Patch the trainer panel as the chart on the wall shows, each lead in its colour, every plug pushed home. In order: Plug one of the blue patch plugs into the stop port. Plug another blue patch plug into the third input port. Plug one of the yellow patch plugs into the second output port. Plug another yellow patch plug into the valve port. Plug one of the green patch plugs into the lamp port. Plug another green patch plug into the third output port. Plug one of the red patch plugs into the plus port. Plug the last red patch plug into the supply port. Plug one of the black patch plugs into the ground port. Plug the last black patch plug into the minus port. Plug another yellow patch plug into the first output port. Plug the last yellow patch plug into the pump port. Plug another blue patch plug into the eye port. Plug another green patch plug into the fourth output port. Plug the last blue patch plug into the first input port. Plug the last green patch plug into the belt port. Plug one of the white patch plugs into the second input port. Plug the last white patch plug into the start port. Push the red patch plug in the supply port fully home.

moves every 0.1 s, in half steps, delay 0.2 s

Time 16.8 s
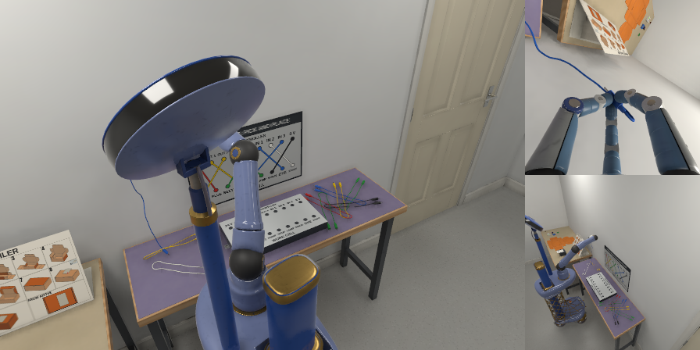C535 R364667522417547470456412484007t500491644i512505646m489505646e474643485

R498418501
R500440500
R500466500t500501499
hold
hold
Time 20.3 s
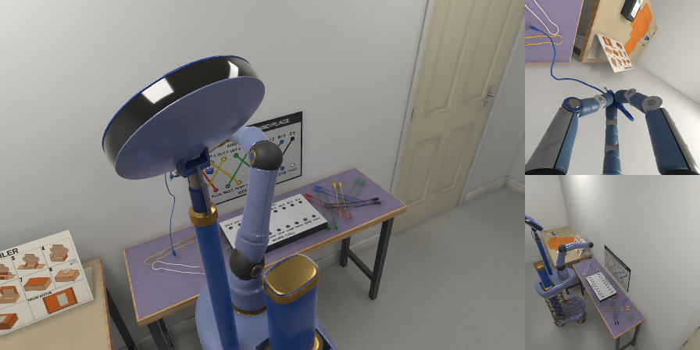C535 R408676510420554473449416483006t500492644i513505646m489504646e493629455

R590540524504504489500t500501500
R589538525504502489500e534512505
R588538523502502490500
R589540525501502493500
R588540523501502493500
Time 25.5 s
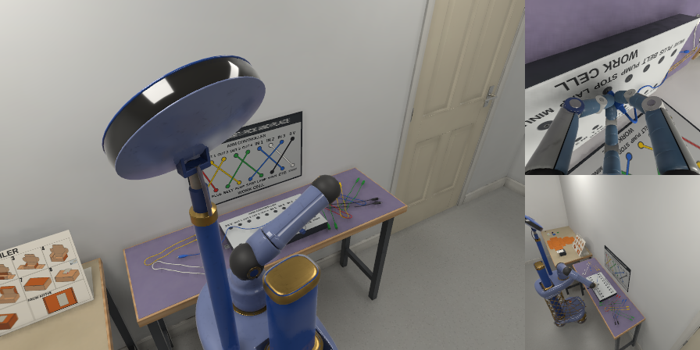C535 R503772537436575516427434518004t500494643i511505645m489504645e539669467

Rt500498500i501501500m499501500
Rt500497499i502501499m498501499
R500500500t500496500i502502500m498502500
Rt500491502i506505500m494505500
Rt500490503m495505501
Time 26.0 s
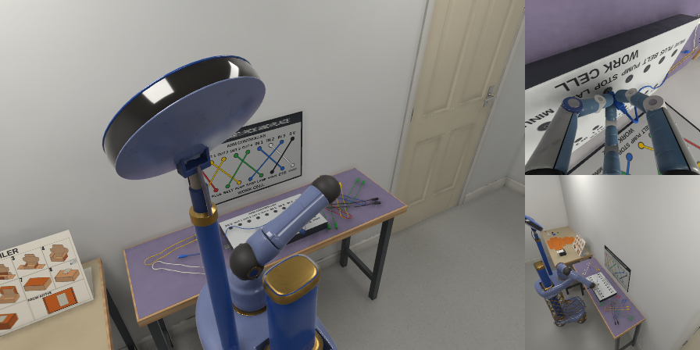C535 R503772537436575516427434518008t500492643i514506645m487505645e539670467

Rt500491503i503503501m496504501
Rt500494502
R498496501498498487500
R493492504494492465500
R487490504490486445500m500501500
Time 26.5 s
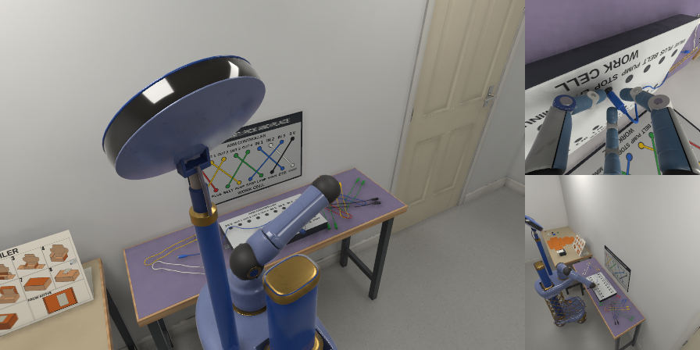C535 R504772536436575516427434518025t500480646i519510646m482510646e539670467

R485488505489484434500
R487486504489486434500
R489486505490488440500
R491488504492490453500
R493492504495492467500
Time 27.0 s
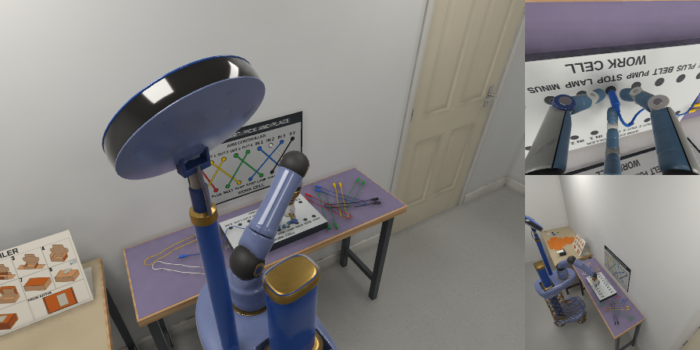C535 R502770537479598504403479512026t500479647i518510647m482511646e515651478

R496496502496494479500
R500498500
hold
hold
hold
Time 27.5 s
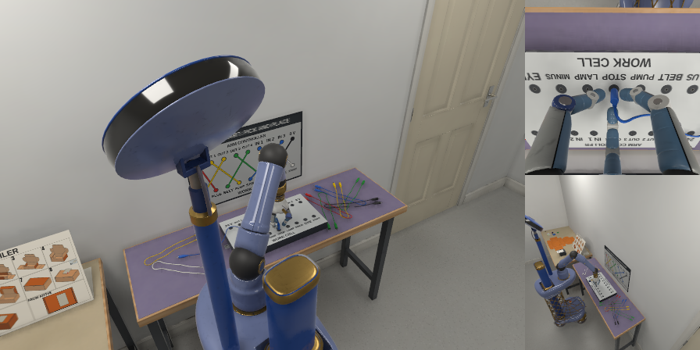C535 R501769537499600500400499507026t500479647i518510647m482511646e498646483

hold
Rt500505500i496498500m504498500
hold
R499502498t500505500i495498500m504498500
Rt500505500i495498500m504497500
R500500500t500505500i495497500m504497500
Rt500505500i495497500m504497500
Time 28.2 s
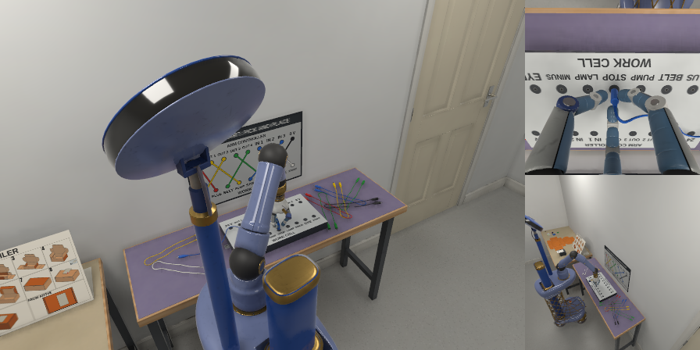C535 R501769537500600500400500507018t500484647i515508647m485509646e498646483

Rt500505500i500500499m504497500
Rt500501500i497498499m501499500
Rt500506497i491494495m507496496
Rt500510494i485491492m513493492
hold
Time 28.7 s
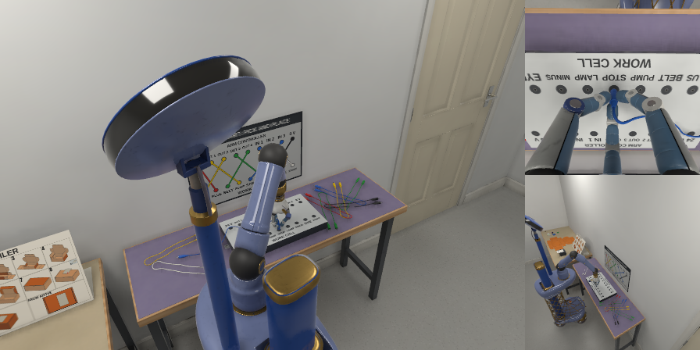C535 R501769537500600500400500507010t500489648i513508647m489506647e498646483

Ri486492492
hold
R500500500
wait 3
R500502500
hold
R500506500
R500510500t500510495i485491491m514493492
R500514500t500511494i483490490m515492491
R500518500t500513493i481489488m517491489
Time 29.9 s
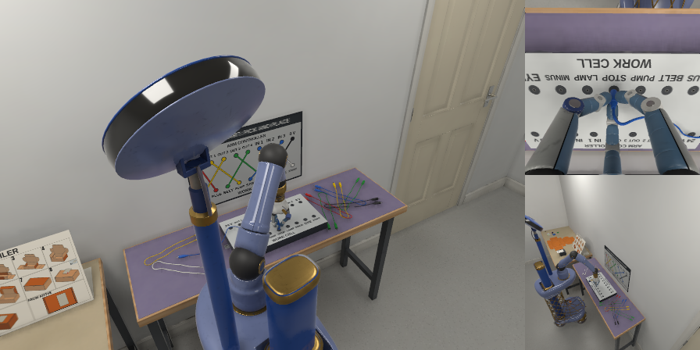C535 R501770537500600500400500507007t500490646i511507647m490506646e498647483

R500522500i482489489
R500520500
Rm516491490
hold
hold
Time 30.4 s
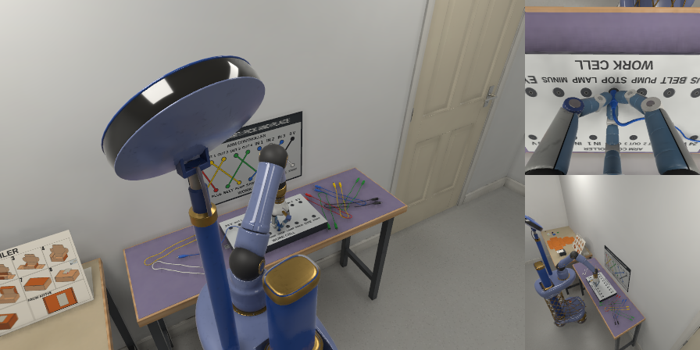C535 R501772537500600500400500507007t500490646i511506646m490505645e498648484

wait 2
R501510502t500506497i490494495m508495496
R501506502t500499500i499500500m501500500
R501504502i501500500m499500500
R500502500t500499500i501501500m499501500
R500496500t500498500i501501500m498501500
R498490501t500497500i501501500m498501500
R498480501t500492500i506503499m493504500
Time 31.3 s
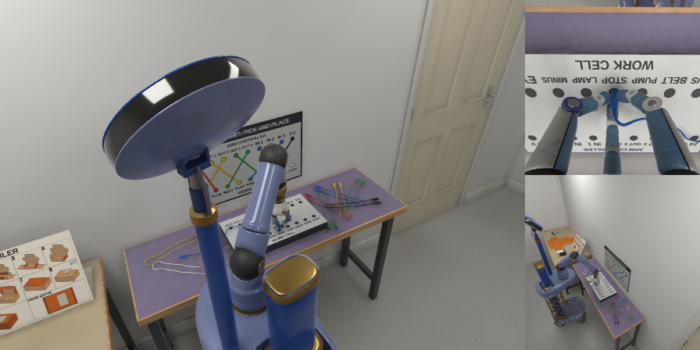C535 R502772537500600500400500507011t500488646i514508647m489506646e498648484

R500470500t500492500i505503499m494503500
R502456499i503502499
R500442500500502500500i501501500m498501501
R489430496499514503500
R475428495497528508500
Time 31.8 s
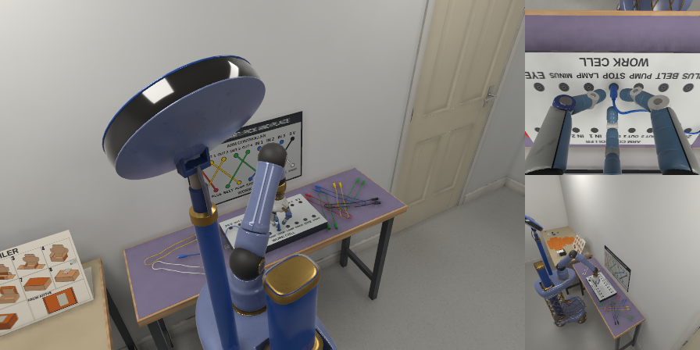C535 R501765537500600500400500507025t500480646i518511646m483510646e497644481

R464444491496542513500
R457466490494552514500
R449480488490558516500
R444484486490558516500
R439488486488556517500
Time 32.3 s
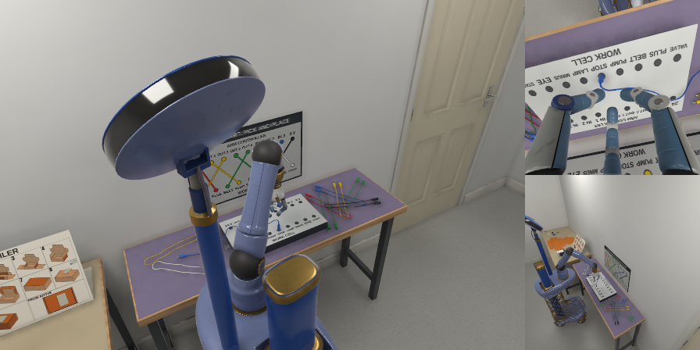C535 R494750535492600499407493535026t500479646i518511646m482510647e493637473

R439492486488556517500
R436494485486556516500
R433496482483556515500
R429496484483554515500
R429498484483554515500
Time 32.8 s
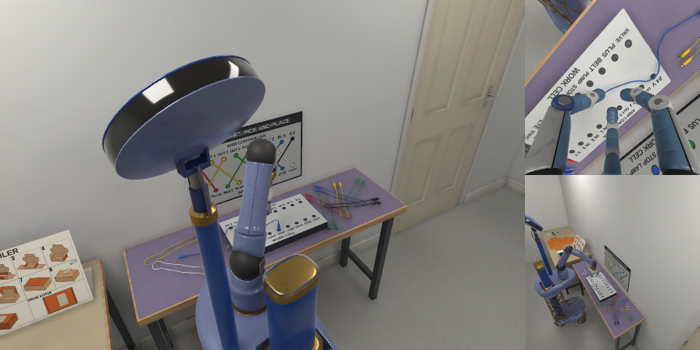C535 R478747531478597497438489578026t500479646i518511646m482510647e488635471

R428500482480554514500
R428502480477552516500
R427502483476552514500
R427504483476552514500
R427506483473552513500
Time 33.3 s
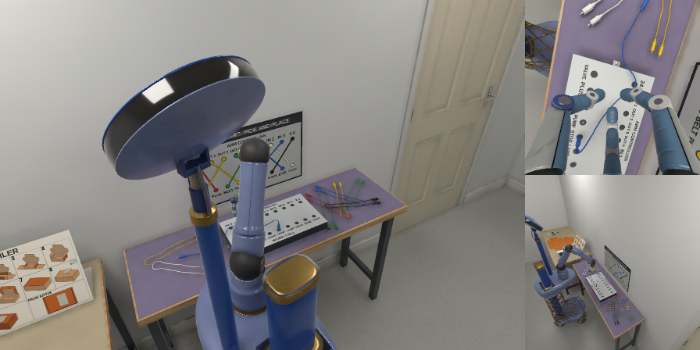C535 R461747527465594495479498598026t500479646i518511646m482510647e484634470

R428508480471552514500
R428510480470550515500e496508513
R428512482469550513500e497510517
R429514484466550513500
R429518484466548513500
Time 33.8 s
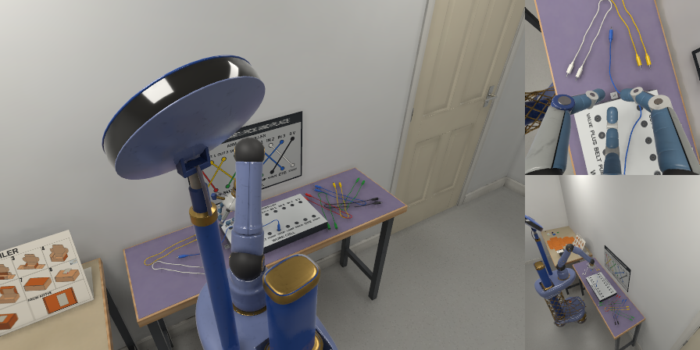C535 R439748522450586492529526592026t500479646i518511646m482510647e480634472

R434522484466546513500
R438526484464544513500
R439532486463544512500
R442540487461544511500
R447554488461542511500
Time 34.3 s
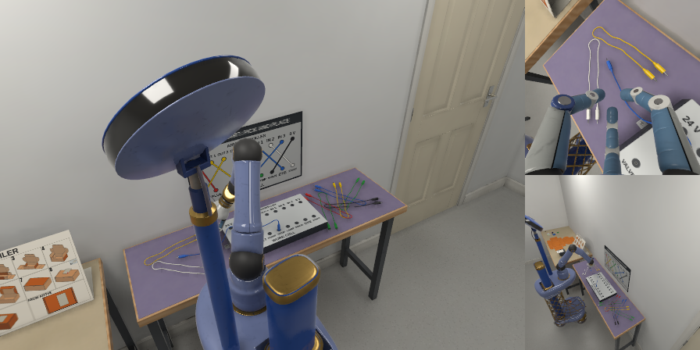C535 R421753517438577490559555559026t500479646i518511646m482510647e478639479

R452566488463538512500m500501500
R460574491470528508500
R470574495482518504500
R480560496
R490542498
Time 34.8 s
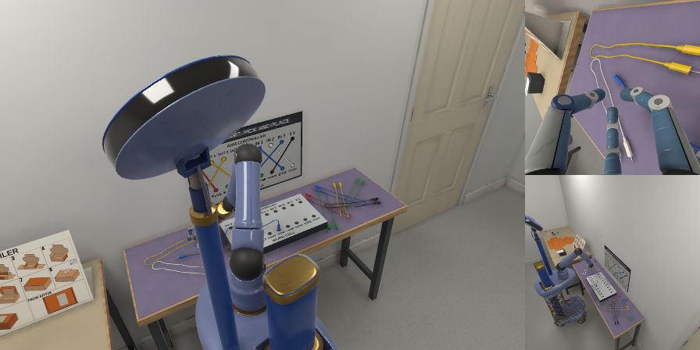C535 R408765514428569489566573518026t500479646i518511646m482510647e477652494

R497520499
R500506500
R500500500500500500500
hold
hold
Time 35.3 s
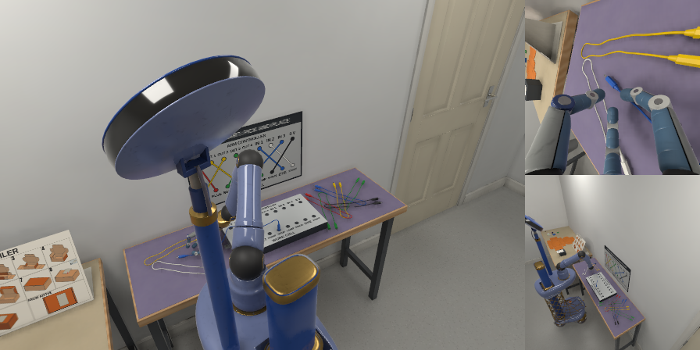C535 R404777514427567489566574510026t500479646i518511646m482511647e478661500

hold
R478506496
R454514494
R447524493
R456530493501500497500
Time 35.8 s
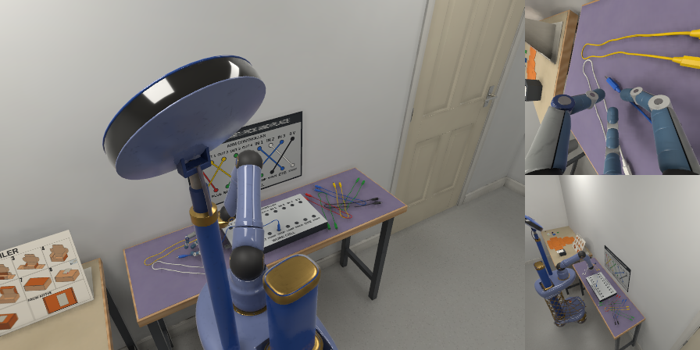C535 R402777513427567489566574510026t500479646i518511646m482511647e477662501

R473532496
R485528496
R496516500
hold
hold
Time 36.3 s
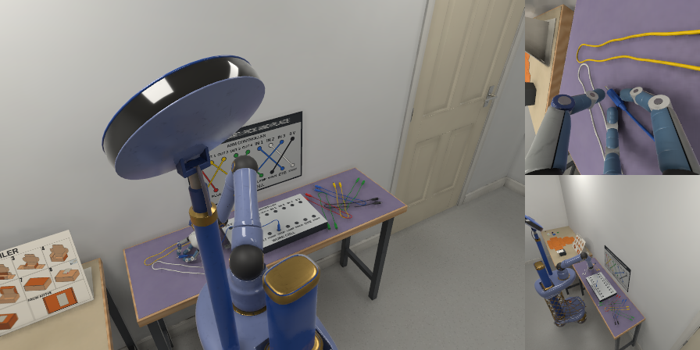C535 R393785512427568489567574510025t500479646i518510646m482509646e472670505

Ri501502501
hold
Rm499503500
Ri501503501
Rm499504501
Rt500502500i499501501m502502501
R500504500t500508500i497499501m507498501
Rt500505501m508497501
R498506501t500504500i496499500m505499500
Rt500504500i495499500m504499500
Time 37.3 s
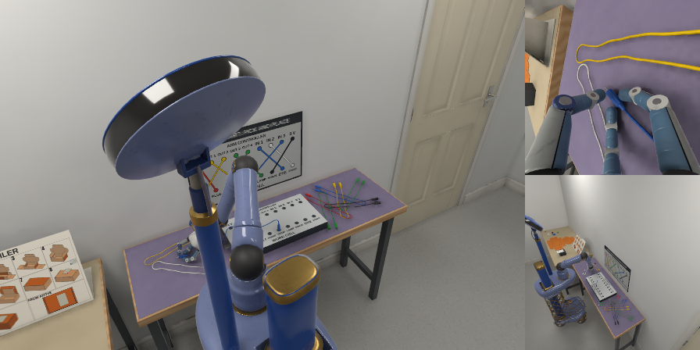C535 R393785512427568489567573510024t500480646i517509646m482509646e472670505

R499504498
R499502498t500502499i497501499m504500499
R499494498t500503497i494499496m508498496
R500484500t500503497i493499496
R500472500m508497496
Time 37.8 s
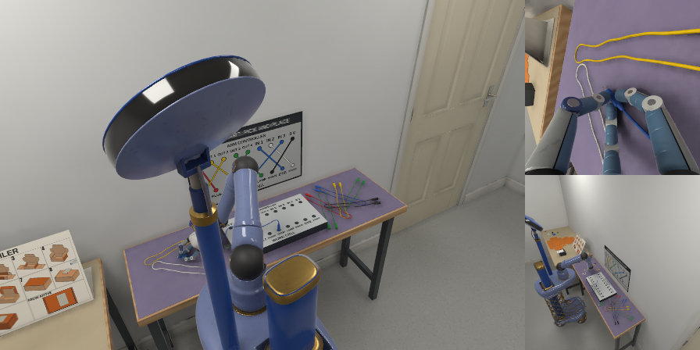C535 R393786512427568489567573510010t500488646i514505647m488505647e472671506

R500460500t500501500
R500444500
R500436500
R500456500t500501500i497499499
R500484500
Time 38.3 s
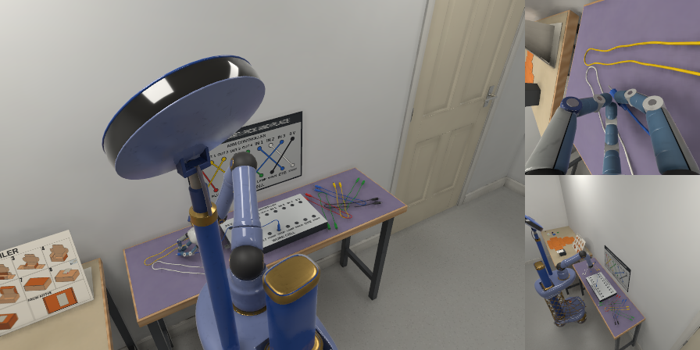C535 R393777512428568489567573510003t500491644i510505644m493503644e472662501

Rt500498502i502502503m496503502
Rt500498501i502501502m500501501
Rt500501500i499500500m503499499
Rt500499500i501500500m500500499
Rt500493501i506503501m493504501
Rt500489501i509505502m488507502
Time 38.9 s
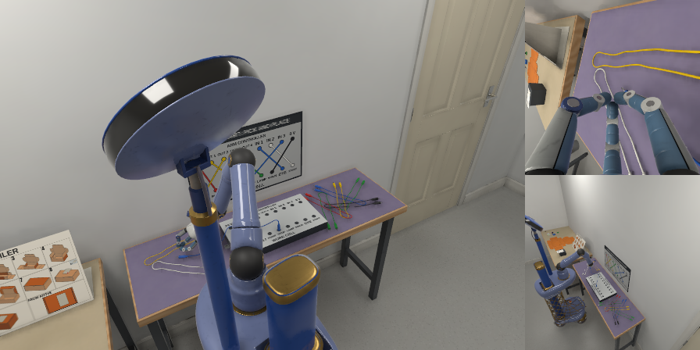C535 R393772512428568489567573510004t500489645i509505645m493504645e471658498

hold
Ri505503501
hold
hold
hold
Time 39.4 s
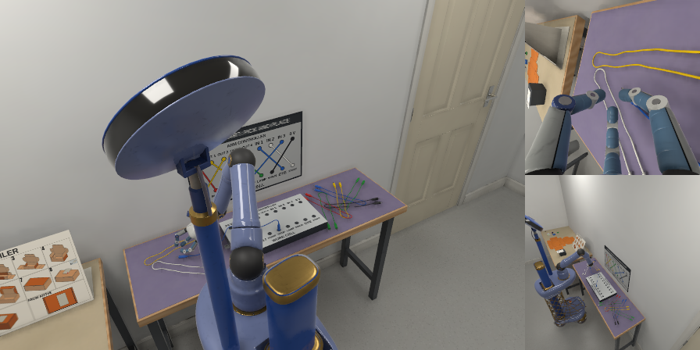C535 R393772512427568489567573510024t500479646i517510647m483510646e471658498

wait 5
R526498503
R550498506500502500500
R560504508500504500500
R552516505
R529524504
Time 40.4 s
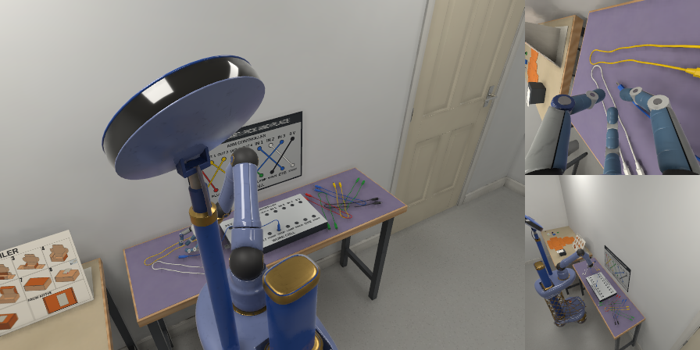C535 R399771513427568490567573510026t500479646i518510647m482511646e473657497

R508526503
R500518500499502498500
hold
hold
hold
